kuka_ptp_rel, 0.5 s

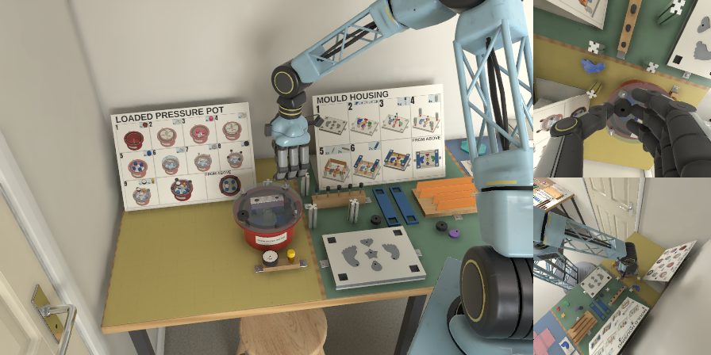R joints 62 45 43 102 -33 46 -146, 654 -316 183, 6 8 -99, -79 61 0, 26, tips 0 -25 176, 30 23 178, 0 24 179, -30 19 177. Torso joints 559. Camera 137 536 974, 43 -64 -64, -85 -53 -4

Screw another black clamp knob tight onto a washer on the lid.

PTP_REL {A1 -0.85, A2 1.36, A3 -1.26, A4 0.39, A5 -1.15, A6 -1.80, A7 0.76}
GRIP(10.7)
